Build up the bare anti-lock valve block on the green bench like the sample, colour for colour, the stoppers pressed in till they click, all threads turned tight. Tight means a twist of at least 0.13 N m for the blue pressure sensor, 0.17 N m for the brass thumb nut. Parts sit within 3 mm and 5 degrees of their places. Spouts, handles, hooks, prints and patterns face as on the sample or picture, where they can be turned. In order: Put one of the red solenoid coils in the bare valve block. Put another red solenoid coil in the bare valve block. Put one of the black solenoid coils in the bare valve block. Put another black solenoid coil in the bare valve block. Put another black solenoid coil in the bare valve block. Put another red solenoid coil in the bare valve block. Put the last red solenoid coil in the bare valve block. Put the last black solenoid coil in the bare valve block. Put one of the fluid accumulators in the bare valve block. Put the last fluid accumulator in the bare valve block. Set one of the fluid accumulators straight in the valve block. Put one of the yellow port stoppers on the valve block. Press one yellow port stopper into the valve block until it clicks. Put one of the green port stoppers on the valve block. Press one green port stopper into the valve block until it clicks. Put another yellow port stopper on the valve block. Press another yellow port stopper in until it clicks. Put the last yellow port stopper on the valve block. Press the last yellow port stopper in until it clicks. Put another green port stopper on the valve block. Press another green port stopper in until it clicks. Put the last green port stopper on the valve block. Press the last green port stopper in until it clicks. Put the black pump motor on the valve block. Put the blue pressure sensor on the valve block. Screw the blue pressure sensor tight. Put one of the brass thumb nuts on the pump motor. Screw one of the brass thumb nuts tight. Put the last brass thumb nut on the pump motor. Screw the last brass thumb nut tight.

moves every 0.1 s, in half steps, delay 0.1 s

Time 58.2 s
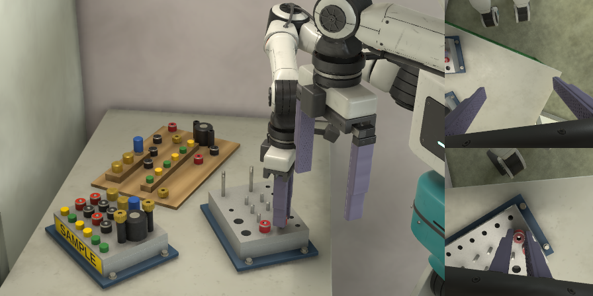C528 R532707556500600500466500406021e537632630 L540642477500600500541500409128e605588442

R500510500
R500510500
R500510500
hold
R500504500
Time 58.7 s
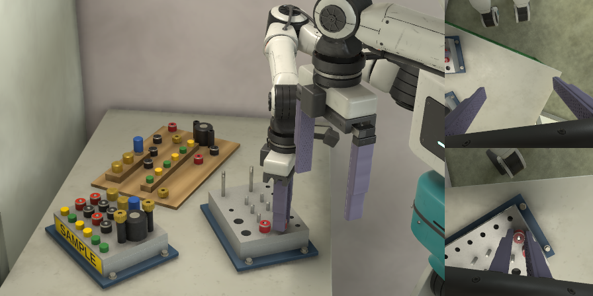C528 R532709556500600500466500406021e536633630 L540642477500600500541500409128e605588442

hold
hold
R500502500500500500510
R500502500500500500505
R500500500
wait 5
R500482500
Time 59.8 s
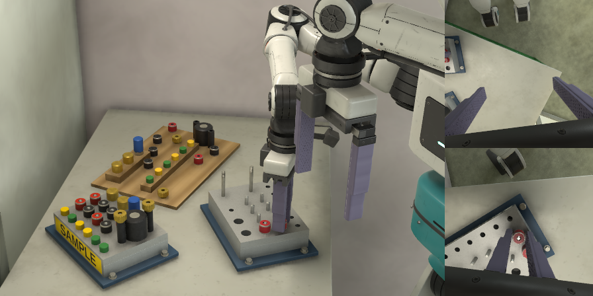C528 R532709556500600500466500406026e536633630 L540642477500600500541500409128e605588442

R499462503
R491442509
R478432523501504502500
R457436543502506504500e528488531
R441450563502506504507e535502540
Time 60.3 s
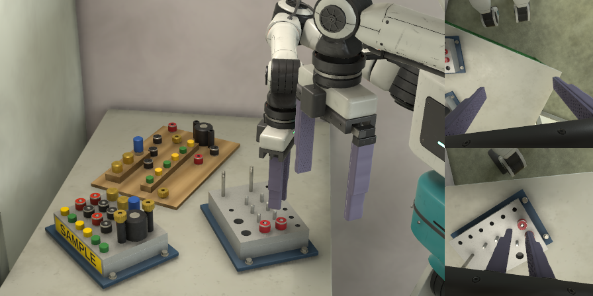C528 R527695561498600500464499407026e541630635 L540642477500600500540500409128e605588442

R431470575501506502500e537512539
R426484578502506504500
R424494579504506503500
R425500581504508503500
R425502581503508505500
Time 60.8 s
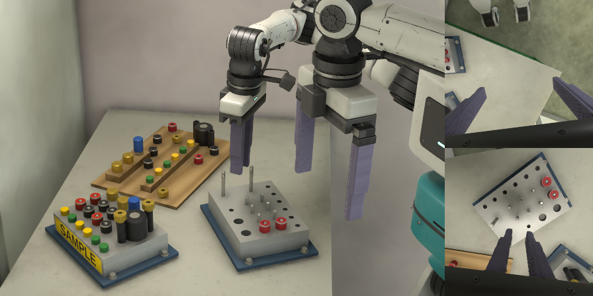C528 R507690582497600501458500409026e549635644 L540642477500600500541500409128e605588442

R424500582503506505500
R424500582505506504500
R424502582505506504500
R423502580503506505500
R423500580503506505500e492492493
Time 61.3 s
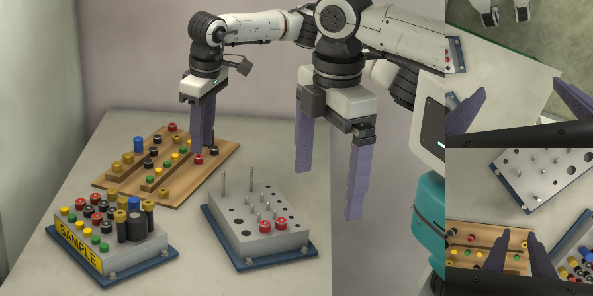C528 R487690604494600503453500412033e551637646 L540642477500600500541500409128e605588442

R424502579503506505500e487488489
R424504579503508505500
R424516579506508506500
R425530576506506506500
R434550567503506505500
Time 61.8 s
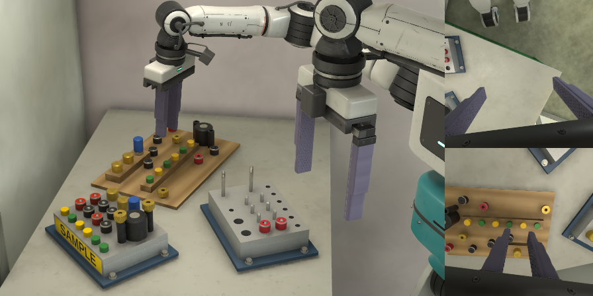C528 R467693626492599505447500415033e545635641 L540642477500600500541500409128e605588441

R445568554503506505500
R463578536505506504500
R478576519505504504500
R488560507502502504500
R496542502502502504500
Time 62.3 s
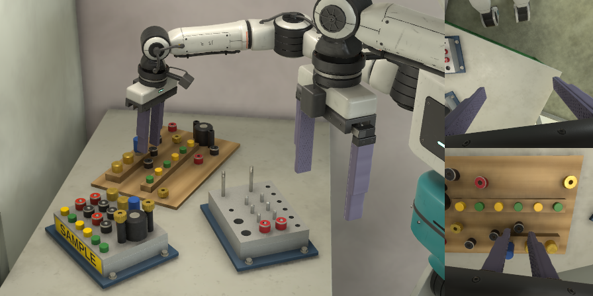C528 R458712635490599508444500417033e540640636 L540642477500600500541500409128e605588442

R499522498
hold
hold
hold
R500508500
R501516502
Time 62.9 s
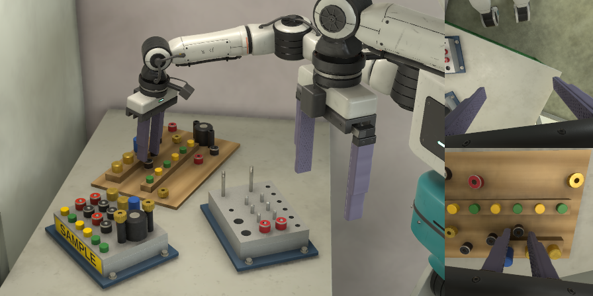C528 R458715635488599508443500418033e541641637 L540642477500600500541500409128e605588442

R501520502
R500520500
R500520500
R500518500
R500510500
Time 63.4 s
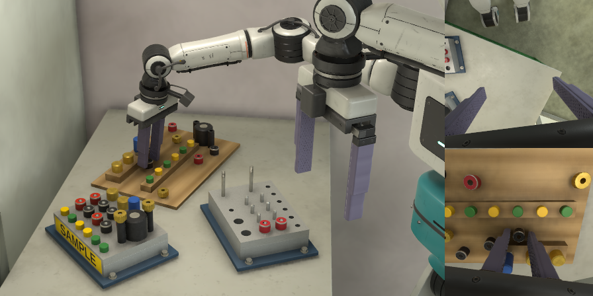C528 R458720635488599508443500418033e540642636 L540642477500600500541500409128e605588442

R500504500
hold
R500500500498502501479
hold
R500500500500500500500
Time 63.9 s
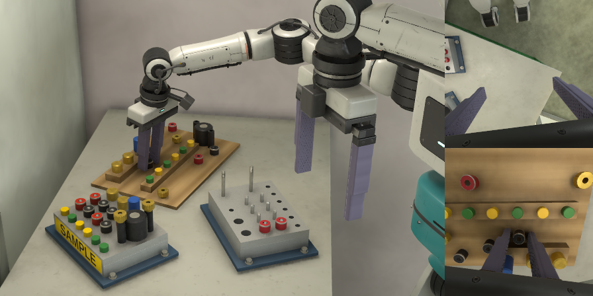C528 R458721635488599508442499418033e540642637 L540642477500600500541500409128e605588442

hold
hold
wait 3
R500484500
R500464500e497482499
R501442497499502498500
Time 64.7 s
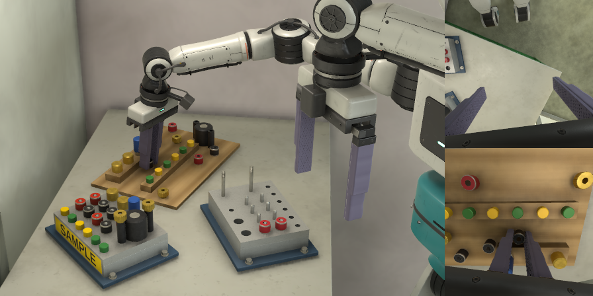C528 R458719635488599508443500418021e541641637 L539642477500600500541500409128e605588442

R503426494
R513414486500504500500
R523410474500506500500
R536418458500508500500
R549434444501508497500
